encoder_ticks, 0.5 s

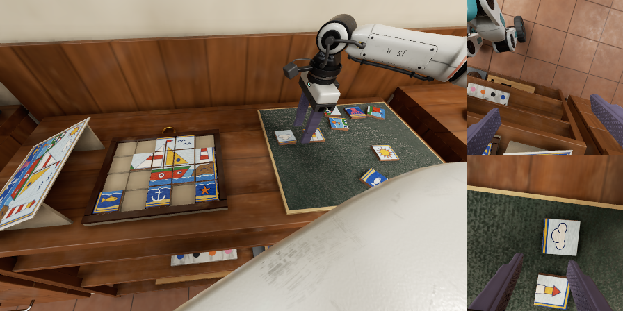R joints 85 78 -86 102 -91 89 -41, 417 -436 59, 0 1 -100, 90 -43 -1, 63. L joints 168 77 -128 121 -56 115 -134, 280 359 283, 0 0 -100, 0 100 0, 128. Torso joints 362. Base. Head -30 50. Camera 137 -38 467, 56 -32 -77, -50 -87 0
3020,2933,1066,3203,1016,3065,1582,63,3958,2925,588,3422,1408,3352,520,128,362,0,0,2048,1708,2616

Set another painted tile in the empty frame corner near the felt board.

2994,2978,1068,3129,1007,3040,1469,63,3958,2924,588,3422,1408,3352,521,128,362,0,0,2048,1710,2615
